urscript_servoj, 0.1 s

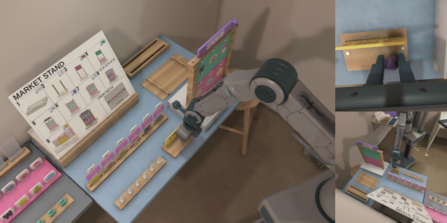R joints -31 55 1 97 -6 18 11, 547 298 33, 16 8 -98, 44 -90 0, 22. Torso joints 579. Base. Camera -56 643 1218, 52 -23 -83, -40 -92 1
servoj([-0.5418, 0.9544, 0.0180, 1.6916, -0.0965, 0.3200, 0.1841])
rq_move(203)
set_torso([0.579])
set_base([0.000, 0.000, 0.0000])

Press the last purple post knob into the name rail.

servoj([-0.5258, 0.8733, 0.0335, 1.7148, -0.1011, 0.3791, 0.1626])
rq_move(255)
set_base([0.000, 0.000, 0.0001])
